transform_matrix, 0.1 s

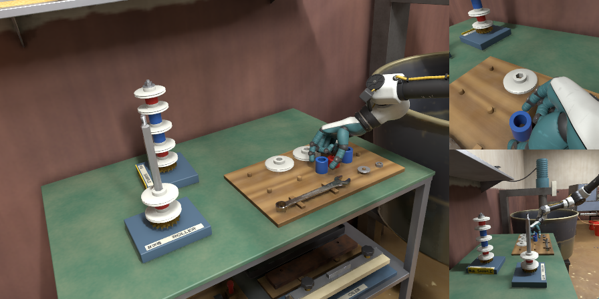R 449 -491 43, 21 61 -76, 94 -33 0, 29, tips 14 17 124, 15 77 125, 6 43 74, -10 41 65, -21 39 60. Base. Camera 244 372 544, 44 -77 -46, -89 -45 -10
matrix: 0.253 0.944 0.211 0.449 0.721 -0.329 0.610 -0.491 0.645 -0.002 -0.764 0.043; gripper: 0.029; thumb: 0.014 0.017 0.124; index: 0.015 0.077 0.125; middle: 0.006 0.043 0.074; ring: -0.010 0.041 0.065; little: -0.021 0.039 0.060
base: 0.000 0.000 0.000

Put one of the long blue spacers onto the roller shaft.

matrix: 0.253 0.944 0.211 0.449 0.721 -0.330 0.610 -0.491 0.645 -0.002 -0.764 0.043; gripper: 0.011; thumb: 0.014 0.029 0.124; index: 0.015 0.065 0.125; little: -0.021 0.039 0.059
